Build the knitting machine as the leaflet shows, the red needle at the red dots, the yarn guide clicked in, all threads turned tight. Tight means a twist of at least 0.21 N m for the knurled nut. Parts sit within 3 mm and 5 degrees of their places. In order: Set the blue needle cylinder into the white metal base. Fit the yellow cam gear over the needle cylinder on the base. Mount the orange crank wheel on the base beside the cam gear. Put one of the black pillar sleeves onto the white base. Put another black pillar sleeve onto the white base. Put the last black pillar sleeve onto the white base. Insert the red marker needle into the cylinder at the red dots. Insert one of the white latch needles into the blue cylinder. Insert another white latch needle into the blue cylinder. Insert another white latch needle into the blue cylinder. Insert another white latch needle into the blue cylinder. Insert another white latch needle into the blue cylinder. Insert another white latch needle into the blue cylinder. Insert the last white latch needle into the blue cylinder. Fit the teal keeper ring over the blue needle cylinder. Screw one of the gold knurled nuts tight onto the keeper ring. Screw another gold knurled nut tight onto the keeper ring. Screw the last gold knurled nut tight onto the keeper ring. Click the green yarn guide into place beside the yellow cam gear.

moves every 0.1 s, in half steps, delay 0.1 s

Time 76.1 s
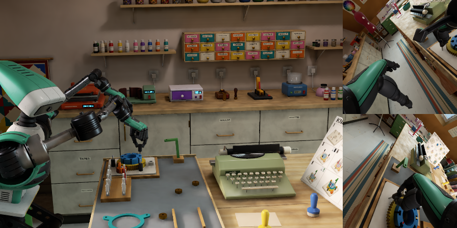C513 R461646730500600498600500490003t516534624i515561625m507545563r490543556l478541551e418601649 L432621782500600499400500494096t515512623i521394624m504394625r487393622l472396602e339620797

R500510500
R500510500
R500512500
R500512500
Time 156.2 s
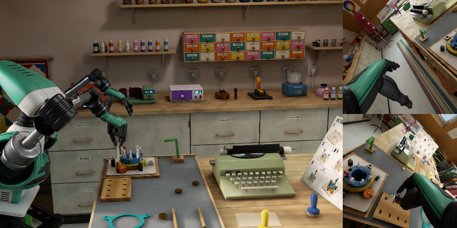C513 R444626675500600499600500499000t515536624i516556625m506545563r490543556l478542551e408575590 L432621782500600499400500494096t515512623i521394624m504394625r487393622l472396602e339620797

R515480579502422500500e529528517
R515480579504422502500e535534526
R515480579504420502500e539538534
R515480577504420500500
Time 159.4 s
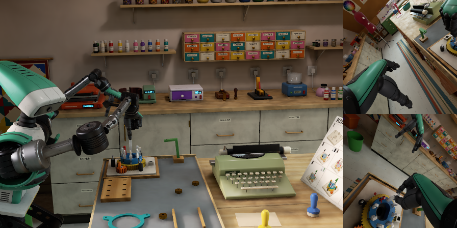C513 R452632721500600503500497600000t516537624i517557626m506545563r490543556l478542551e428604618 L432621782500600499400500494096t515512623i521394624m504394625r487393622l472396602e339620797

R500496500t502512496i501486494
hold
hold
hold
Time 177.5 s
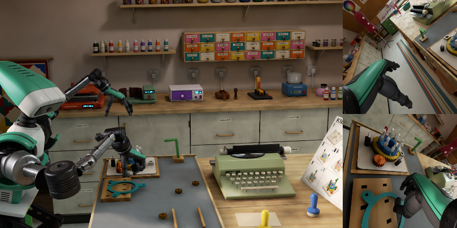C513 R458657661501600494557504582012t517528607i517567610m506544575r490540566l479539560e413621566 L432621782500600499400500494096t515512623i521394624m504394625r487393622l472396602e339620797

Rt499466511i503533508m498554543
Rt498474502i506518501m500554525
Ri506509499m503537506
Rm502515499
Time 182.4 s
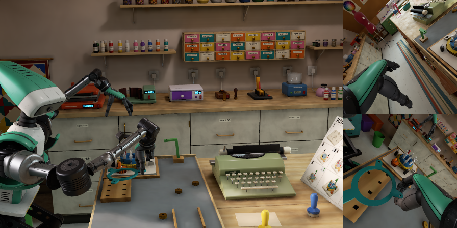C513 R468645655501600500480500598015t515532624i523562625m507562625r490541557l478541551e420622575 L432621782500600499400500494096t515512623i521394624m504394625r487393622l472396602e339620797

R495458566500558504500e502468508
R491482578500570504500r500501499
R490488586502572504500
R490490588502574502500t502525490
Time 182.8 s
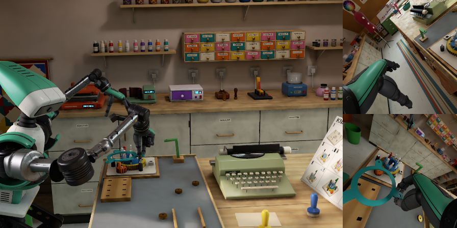C513 R466636668498600500519500598015t515532624i524562625m507562625r490542556l478542551e421615578 L432621782500600499400500494096t515512623i521394624m504394625r487393622l472396602e339620797

R490490588502574502500i498488496m499487494
R490492584504572502500t503526490i498487496e512448555
R491498578504572500500t503527489i498486495m499486494
R493510560504556500500t503528489
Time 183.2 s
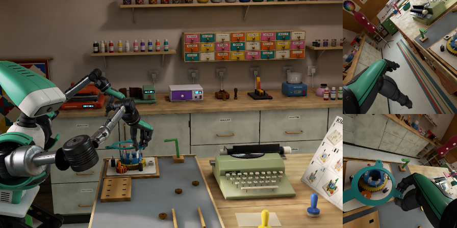C513 R464634687495600504566500575015t515532624i524562625m506562625r490543556l478542551e424606588 L432621782500600499400500494096t515512623i521394624m504394625r487393622l472396602e339620797

R496530536502528500500t503527489
R499532514i498487495m499487494
R500518502t503526489
R498504500502500500500
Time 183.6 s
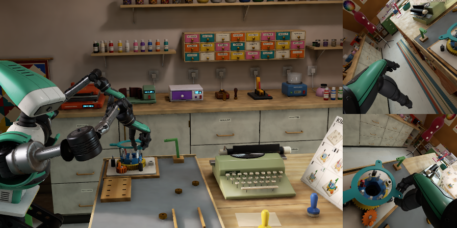C513 R463638696496600506583500556015t515532624i524562625m506562625r490543556l478542551e426603596 L432622782500600499400500494096t515512623i521394624m504394625r487393622l472396602e339620797

hold
Rt503529488i497486495m500486494
Rt503531486i497484494m500484492
R502504498502498498500t503532486
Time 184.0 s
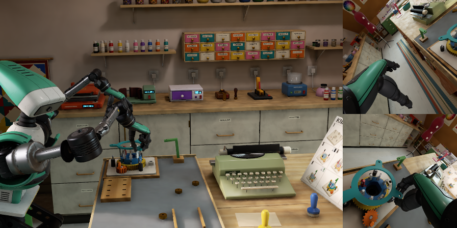C513 R463639696496600507583499556015t515532624i524562625m506562625r490543556l478542551e426603596 L432621782500600499400500494096t515512623i521394624m504394625r487393622l472396602e339620797

R500508498
R500510498m499485493
R500510500
R498510500t503530487i498485494
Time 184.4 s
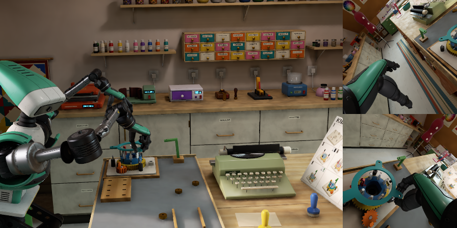C513 R463640696497600508583498556015t515532624i523562625m507562625r490543556l478542551e426604595 L432621782500600499400500494096t515512623i521394624m504394625r487393622l472396602e339620797

R498510500
R500510500
R500510500
R500510500
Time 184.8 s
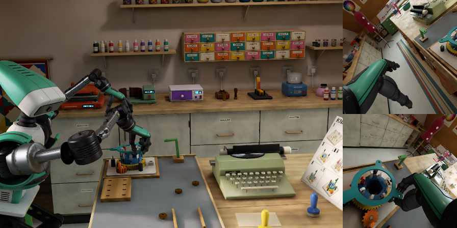C513 R463643696497600508583498556015t515532624i523562625m507562625r490543556l478542551e426605595 L432621782500600499400500494096t515512623i521394624m504394625r487393622l472396602e339620797

R500510500
R500510500
R500510500
R500508500
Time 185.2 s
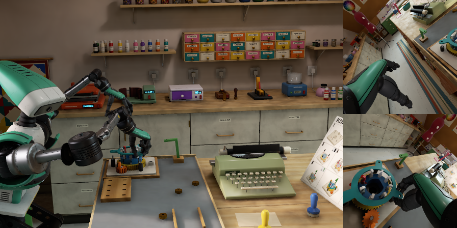C513 R463645696497600508583498556015t515532624i523562625m507562625r490543556l478542551e426606595 L432621782500600499400500494096t515512623i521394624m504394625r487393622l472396602e339620797

R498508500
R498510498
R500508498
R500504500
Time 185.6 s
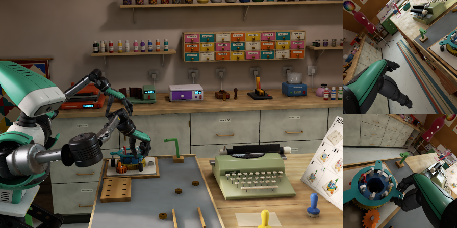C513 R463647696497600508583498556015t515532624i523562625m507562625r490543556l478542551e427607594 L432621782500600499400500494096t515512623i521394624m504394625r487393622l472396602e339620797

hold
hold
hold
R500500500
R500502500
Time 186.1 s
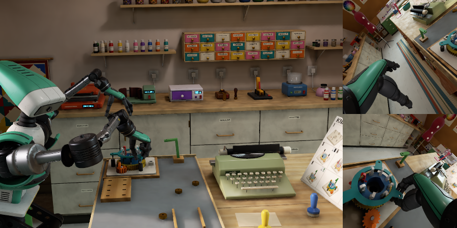C513 R463648696497600508583498556015t515532624i523562625m507562625r490543556l478542551e427608594 L432621782500600499400500494096t515512623i521394624m504394625r487393622l472396602e339620797

R500504500502498502500
R500506500
R500506500
R498506500500502500500
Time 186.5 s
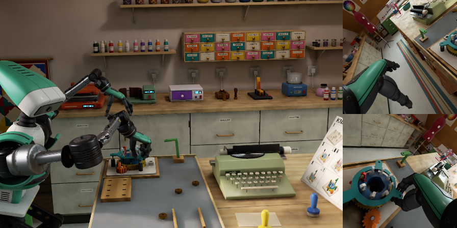C513 R463649696496600508582498557015t515532624i523562625m507562625r490543556l478542551e427608594 L432621782500600499400500494096t515512623i521394624m504394625r487393622l472396602e339620797

R498506500
R500506498
R500506498e500496502
R500506500
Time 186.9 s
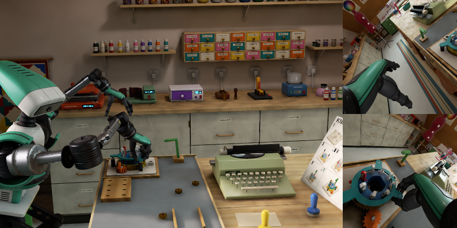C513 R463651696496600508583498556015t515532624i523562625m507562625r490543556l478542551e427609594 L432621782500600499400500494096t515512623i521394624m504394625r487393622l472396602e339620797

R500504502500498500500
R498504500
R498506498
R500506498500502500500
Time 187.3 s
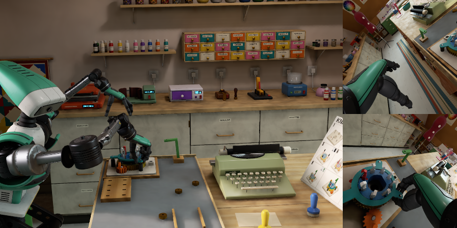C513 R463652696496600508582499557015t515532624i523562625m507562625r490543556l478542551e427609594 L432621782500600499400500494096t515512623i521394624m504394625r487393622l472396602e339620797

R502506500
R500506500
R500506500
R500506500
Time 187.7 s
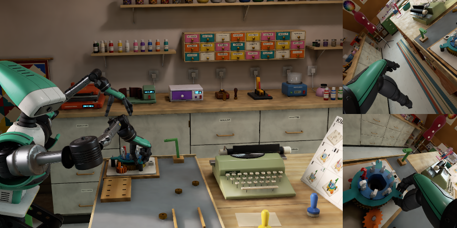C513 R463653696496600508583499556015t515532624i523562625m507562625r490543556l478542551e427609594 L432621782500600499400500494096t515512623i521394624m504394625r487393622l472396602e339620797

R500504500
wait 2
Rt502516495i499493498m499493497
R498500500t501500500i500499500m500499500
Rt500499500i500501500m500501500
R500500500t500499500i500501500m500501500
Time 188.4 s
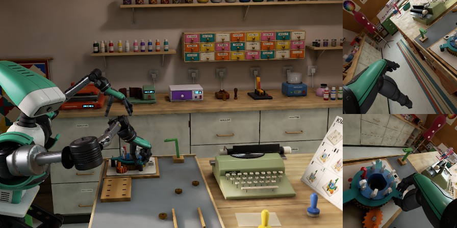C513 R463654696496600508583499556017t515531624i523563625m506562625r490543556l478542551e427610594 L432621782500600499400500494096t515512623i521394624m504394625r487393622l472396602e339620797

Rt500499500i500502500m500502500
Rt500498500i500503500m500503500
Rt500493500i500507500m500507500r500499504l500499503
Rt500494500i500505500m500505500
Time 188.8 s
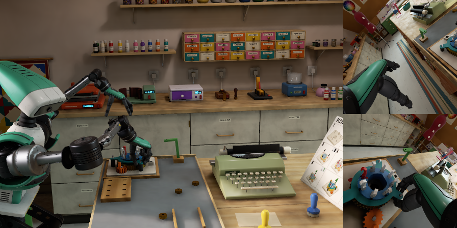C513 R463654696496600508583499556023t515528624i523566625m506566625r490543556l478542551e427610594 L432621782500600499400500494096t515512623i521394624m504394625r487393622l472396602e339620797

Rm500503500r500498507l501498506
R500496500t500499500
R498480500r500500503l500500503
R502462498t500498500i500503500m500503500r500500502l500500502
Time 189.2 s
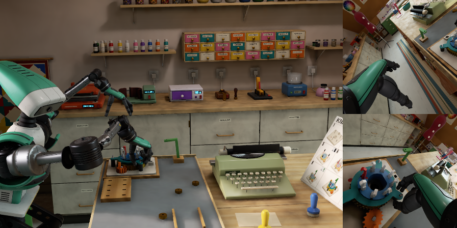C513 R463654696496600508583499556032t515523624i523570625m506570625r490540563l479539557e427610594 L432621782500600499400500494096t515512623i521394624m504394625r487393622l472396602e339620797

R514458491500496498500t500498500r500500502
R533466479498492498500m500503500
R560488463498490500500r500500501l501500501e497504486
R582508450498486500500e497514482
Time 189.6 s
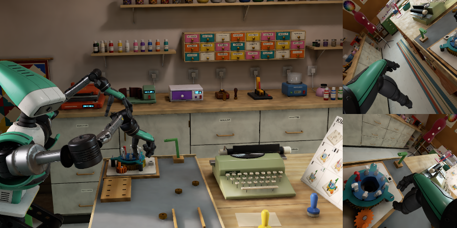C513 R467646694497600507581498559037t515521624i523573625m506573625r490541565l478539559e426608593 L432621782500600499400500494096t515512623i521394624m504394625r487393622l472396602e339620797

R593518442498484498500
R593518442496484496500
R593520442496484498500
R593518444496484498500
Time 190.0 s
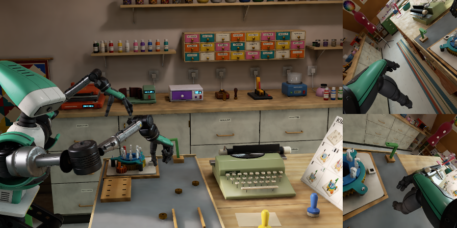C513 R488650680497600504573499568037t515521624i523573625m506574625r490541566l479539559e426612591 L432621782500600499400500494096t515512623i521394624m504394625r487393622l472396602e339620797

R593518444496484496500
R593516444498484494500
R593518444498484496500
R586518448496486496500
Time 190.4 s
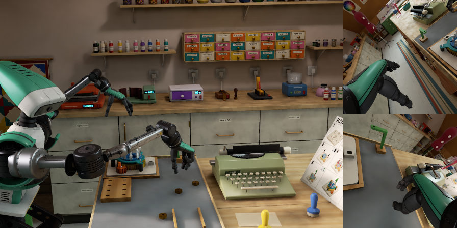C513 R508654668499600502565499576037t515521624i523573625m506574625r490541566l479539559e429618596 L432621782500600499400500494096t515512623i521394624m504394625r487393622l472396602e339620797

R562522463498490496500
R535522478498494496500
R517514489
hold
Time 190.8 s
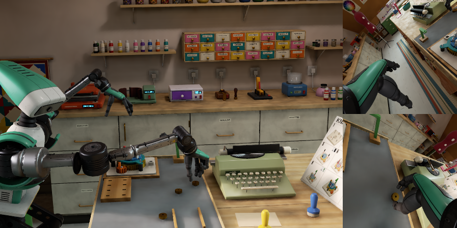C513 R520659661500600501559500581037t515521624i523573625m506574625r490541566l479539559e431620608 L432621782500600499400500494096t515512623i521394624m504394625r487393622l472396602e339620797

hold
R500498500500500500500
hold
hold
R500510500
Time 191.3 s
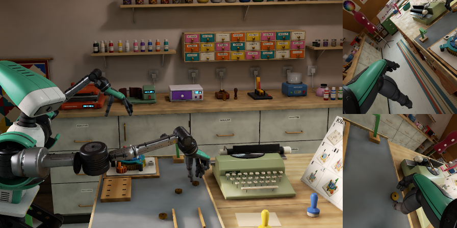C513 R520659661500600500559500581037t515521624i523573625m506574625r490541566l479539559e431620610 L432621782500600499400500494096t515512623i521394624m504394625r487393622l472396602e339620797

R500522500
R500528500
R500526500
R498516498
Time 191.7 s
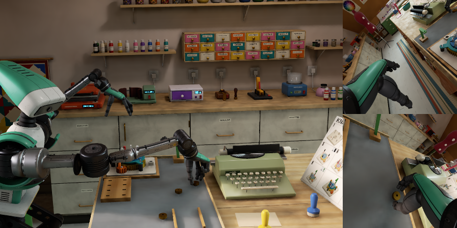C513 R520663661500600500559499581037t515521624i523573625m506574625r490541566l479539559e431622609 L432621782500600499400500494096t515512623i521394624m504394625r487393622l472396602e339620797

hold
hold
Rt500503500i500498500m500498500
Rt500509500i500492500m500492500
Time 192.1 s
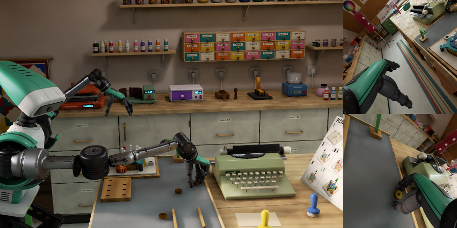C513 R520665661500600500559500581037t515521624i523573625m506574625r490541566l479539559e431623608 L432621782500600499400500494096t515512623i521394624m504394625r487393622l472396602e339620797

R500500500t500511500i500489500m500488500
Rt500504499i500498499m500499499
Rt501508498i500497499m500498499r500500498l500500498
Rt501514496i499495499m500495498r500500497
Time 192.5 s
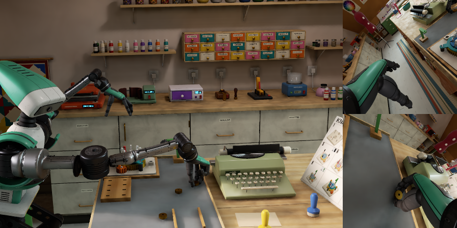C513 R520665661500600500559500581022t515528625i524565625m507566625r490541566l479539559e431623609 L432621782500600499400500494096t515512623i521394624m504394625r487393622l472396602e339620797

Rr500500497l501500497
Ri499493498m499493498r500500497
Rt501512497i499493498m499492498r500500497l501500498
Rr500500497l500500498
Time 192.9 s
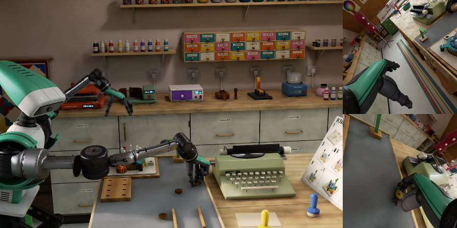C513 R520665661500600500559500581020t515531624i523565625m506566625r490541562l479539556e431623609 L432621782500600499400500494096t515512623i521394624m504394625r487393622l472396602e339620797

Rr500500497l500500498
R498496500
R494482504t501513496m500494497r500501497l500501498e500486490
R486466509500502500500
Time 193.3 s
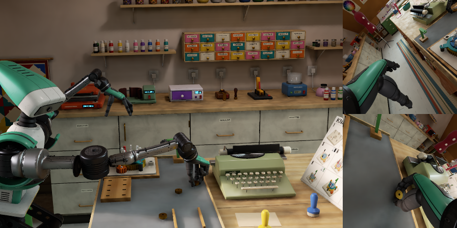C513 R520665661500600500559500581020t515530624i523564625m506565625r490540559l479539554e431623608 L432621782500600499400500494096t515512623i521394624m504394625r487393622l472396602e339620797

R459464524500508500500
R430470539500512500500r499501499l500501499
R412474550500516500500
R405470556500516500500
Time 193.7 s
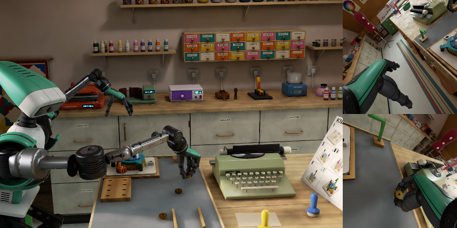C513 R510658667501600500564499577019t515530624i523565625m506566625r490542557l478541552e429619599 L432621782500600499400500494096t515512623i521394624m504394625r487393622l472396602e340620797

R401468560500516502500r500501499l500501499e485466467
R401470560500516502500e491460486
R401470558500518502500
R401468558502518502500
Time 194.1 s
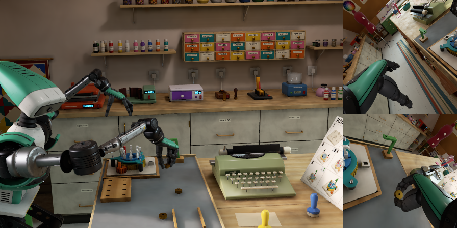C513 R489651680501600500573499568019t515531624i523565625m506566625r490543556l478542551e427613591 L432621782500600499400500494096t515512623i521394624m504394625r487393622l472396602e340620797

R403468558502516502500
R407470556500516500500
R426482545500514500500e501472526
R449498530500510502500e501480522
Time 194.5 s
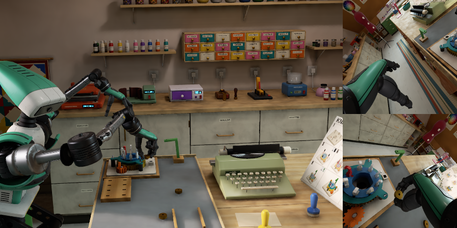C513 R469645692501600501581498559019t515531624i523565625m506566625r490543556l478542551e426606594 L432621782500600499400500494096t515512623i521394624m504394625r487393622l472396602e339620797

R473506515500504502500
R492504506
R500500500
hold
